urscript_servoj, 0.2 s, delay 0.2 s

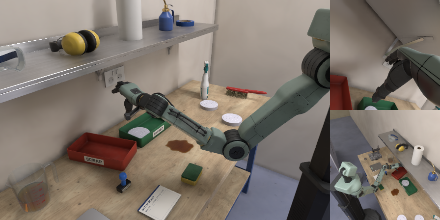R joints -78 34 92 -57 -66 44, 409 674 266, 61 31 -73, 65 33 69, 115, tips 19 -13 148, 27 125 149, 5 126 150, -16 126 145. Torso joints 684. Camera -588 652 742, 87 -15 -46, -17 -98 0
servoj([-1.3594, 0.5895, 1.6001, -1.0006, -1.1528, 0.7675])
rq_move(0)
set_thumb([0.019, -0.013, 0.148])
set_index([0.027, 0.125, 0.149])
set_middle([0.005, 0.126, 0.150])
set_ring([-0.016, 0.126, 0.145])
set_torso([0.684])

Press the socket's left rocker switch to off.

servoj([-1.0986, 0.4811, 1.7150, -0.6105, -0.8113, 0.4840])
